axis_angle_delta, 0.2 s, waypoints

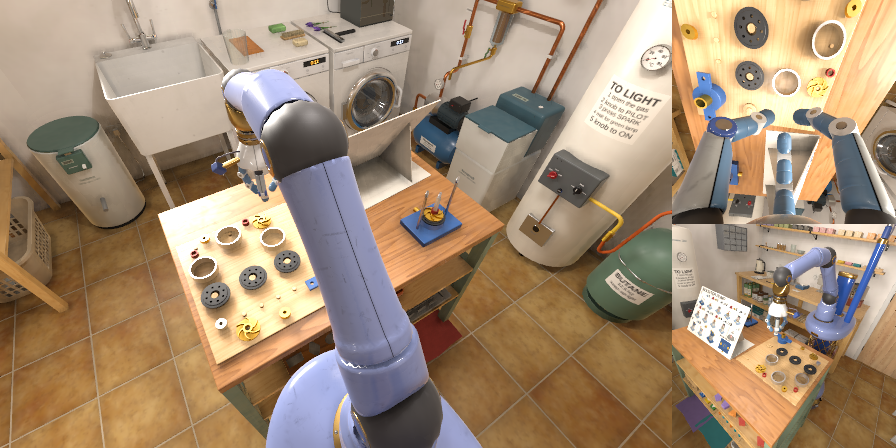R 609 -14 209, 0 0 -100, 96 -29 -1, 26, tips 0 -21 146, 18 10 147, -18 11 146. Base. Head -29 49. Camera 9 114 754, 58 -32 -75, -48 -88 0

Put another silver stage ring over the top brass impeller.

position: 0.2 0.5 -0.1; rotation: 0.78 -0.44 -0.45 0.6; gripper: 2.6; thumb: 0.0 0.1 0.0; index: 0.0 0.0 0.0; middle: 0.0 0.0 0.0
base: 0.0 0.0 0.0
